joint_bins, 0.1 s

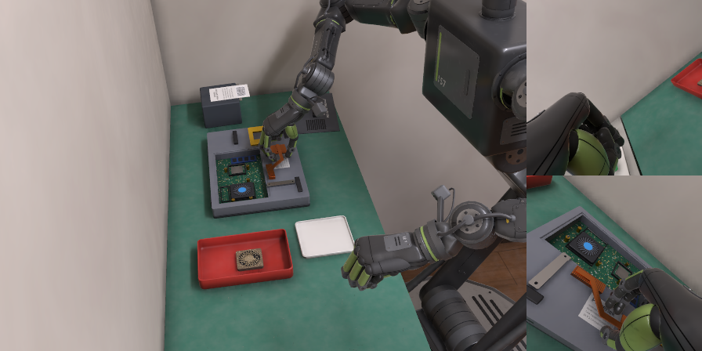R joints 63 68 -90 128 28 -66 81, 418 -257 845, 1 1 -100, 99 -10 1, 22, tips 15 28 124, 23 66 125, 6 65 125, -10 40 67, -21 39 59. L joints 35 97 -53 127 33 -18 58, 446 341 977, 40 -12 -91, -87 25 -42, 0, tips 22 -44 81, 17 -48 125, 6 -44 74, -10 -40 66, -22 -39 60. Torso joints 416. Base. Camera 727 1036 1769, -16 -79 -60, -96 25 -8

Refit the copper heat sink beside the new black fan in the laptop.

128 128 128 128 128 128 128 47 128 131 129 128 125 129 128 125 129 128 128 128 128 128 128 128 128 128 128 128 128 128 0 128 128 128 128 128 128 128 128 128 128 128 128 128 128 128 128 128 128 128
